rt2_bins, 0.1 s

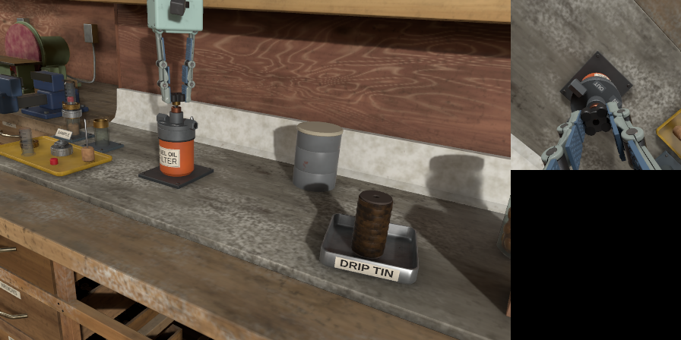R 558 347 185, 0 0 -100, -100 10 0, 30. Base. Camera 197 -452 342, 55 76 -35, 82 -57 6

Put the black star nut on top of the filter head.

0 128 128 128 128 128 127 167 128 128 128
